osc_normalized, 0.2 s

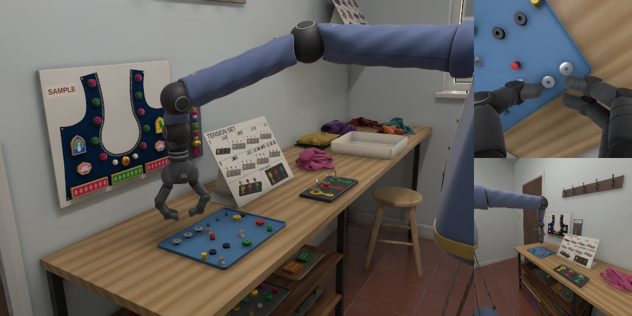R 871 104 86, -1 -1 -100, 63 77 -1, 29, tips 0 -26 158, 15 25 160, -15 25 160. Camera 3 915 581, 61 -75 -26, -78 -62 -4

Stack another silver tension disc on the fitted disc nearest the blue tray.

[0.024, 0.130, -0.115, 0.003, 0.002, -0.030, 0.62, 0.000, 0.000, 0.000, 0.000, 0.000, 0.000, 0.000, 0.000, 0.000]
